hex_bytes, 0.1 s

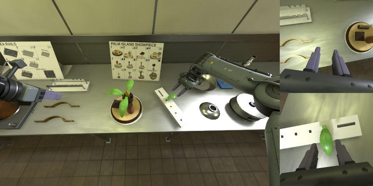R 260 543 377, -45 86 -23, -46 0 89, 45. L -383 351 228, 14 89 43, 95 0 -30, 32. Base. Camera 635, 0 83 56, 100 0 0

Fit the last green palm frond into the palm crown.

7FF80285B7F87FF80B843800800800800800800A84800800800
